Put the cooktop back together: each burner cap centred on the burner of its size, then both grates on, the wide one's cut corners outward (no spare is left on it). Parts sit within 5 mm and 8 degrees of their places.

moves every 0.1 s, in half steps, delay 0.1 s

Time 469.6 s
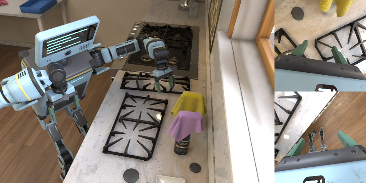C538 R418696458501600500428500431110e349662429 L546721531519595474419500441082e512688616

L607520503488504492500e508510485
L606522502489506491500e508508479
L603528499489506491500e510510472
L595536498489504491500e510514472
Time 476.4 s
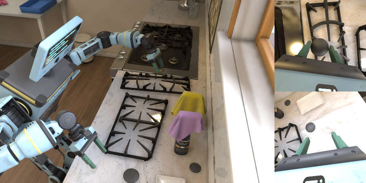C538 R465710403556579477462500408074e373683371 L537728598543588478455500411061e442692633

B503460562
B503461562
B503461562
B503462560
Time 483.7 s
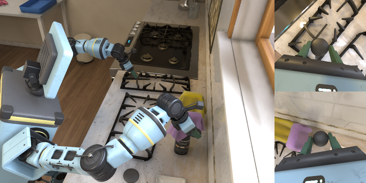C538 R559682420558580517528500404052e469673372 L498727578545588517535500406061e397682587

R462440580 L569498415499492499500e575496428
R455472591 L567500416500492500500e573498419
R452488596 L566500417501494499500
R451496598 L555498429501496499500
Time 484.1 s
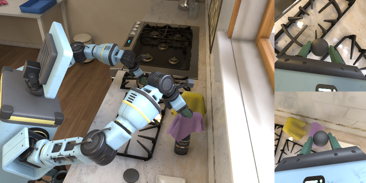C538 R551672437558580517528500404052e469665381 L513727560543588519540500408061e413681571

R451500598 L538500450499496499500
R450498601 L520498474
R450500601
R451512598
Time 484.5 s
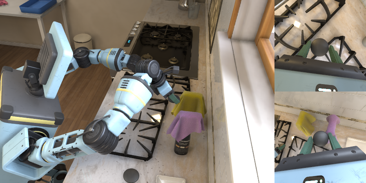C538 R540672458558580517528500404052e469662390 L520727550543588520542500409061e422683558

R454528592e500494545
R462554577e504504531
R471578558e511518515
R482598534
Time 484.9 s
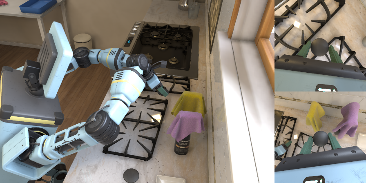C538 R531680477558579517528500404052e470661400 L520727551544588520542499409061e422683558

R492606515
R497610503
R499610499 L500500500
R499610499
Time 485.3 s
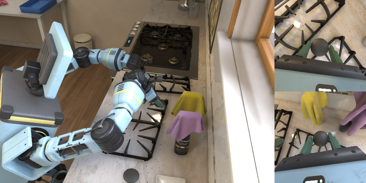C538 R529703480558580517528500404052e474669398 L520727551544588520542499409061e422683558

R499606499
R497588500e510532493
R500566500e506520497
R500534500
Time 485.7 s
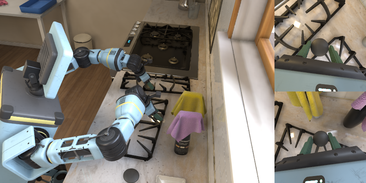C538 R529724480558579517528500404052e477678396 L520727551544588520542500409061e422683559

hold
hold
hold
hold
B501501500
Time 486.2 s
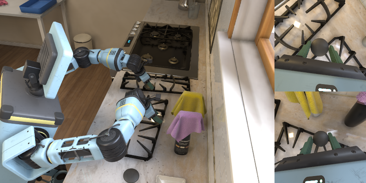C538 R529727480558580517528500404052e477679396 L520727551544588520542499409061e422683558

B501503500
B502505500
R499500501 B503507499
B504509499
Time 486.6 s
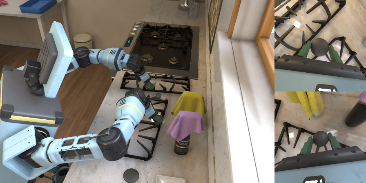C538 R529726481558580517528500404052e477679397 L520727552544588520542500409061e422683560

B505510499
B506512499
B507515498
B508517498
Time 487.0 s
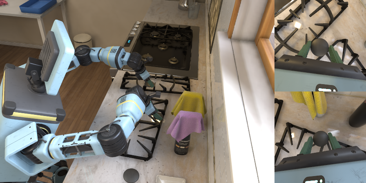C538 R530727486558580517528500404052e478679402 L521727557544588520542500409061e422683564

B509518498
B510520498
B511522498
B511524497
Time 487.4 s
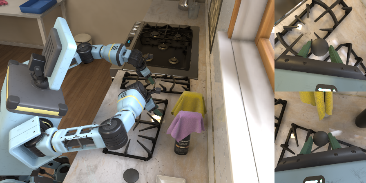C538 R531727494558580516527500404052e478679410 L522727565544588519541500409061e424683573

B512525497
B513527497
B513528497
B514529497
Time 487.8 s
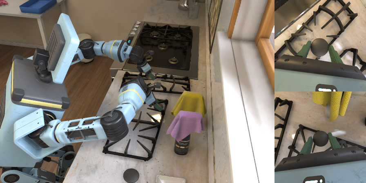C538 R532727505558580516526500403052e478679421 L524727576544588519540500409061e425683584

B515531497
B516533496
B516533496
B516534496
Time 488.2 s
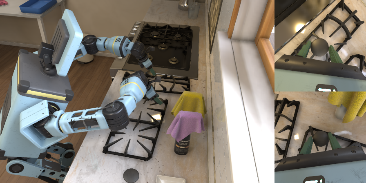C538 R533727518559580515525500403052e479679434 L526727589544588519539500408061e427683598

B517535496
B518537496
B518537496
B518538496
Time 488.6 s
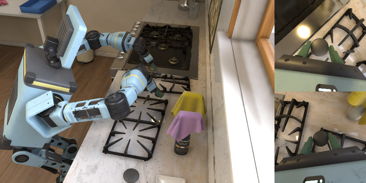C538 R535727533559580515524500403052e479679449 L529727604545588518538500408061e430683614

B519539496
B519540496
B519540496
B519541495
